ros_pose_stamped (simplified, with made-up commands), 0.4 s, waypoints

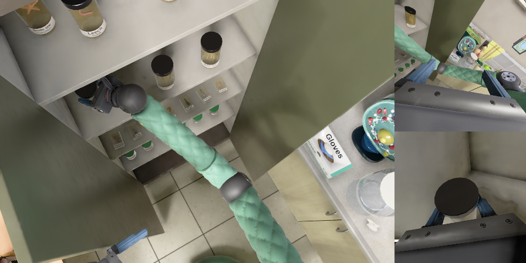R 1005 7 96, 67 55 -50, 63 -78 0, 65. L 449 5 349, 10 -92 -38, -92 -23 32, 110. Camera 462 -98 1126, 23 -13 -96, -49 -87 0
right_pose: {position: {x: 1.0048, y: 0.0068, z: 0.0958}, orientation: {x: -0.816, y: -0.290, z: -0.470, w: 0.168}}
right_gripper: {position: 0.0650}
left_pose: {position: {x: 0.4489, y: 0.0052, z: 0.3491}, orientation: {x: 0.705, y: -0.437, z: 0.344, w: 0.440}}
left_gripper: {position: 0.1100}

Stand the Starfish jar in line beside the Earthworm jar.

right_pose: {position: {x: 1.0059, y: 0.0068, z: 0.1130}, orientation: {x: -0.817, y: -0.289, z: -0.470, w: 0.168}}
right_gripper: {position: 0.0550}
left_pose: {position: {x: 0.4500, y: 0.0051, z: 0.3488}, orientation: {x: 0.705, y: -0.437, z: 0.344, w: 0.439}}
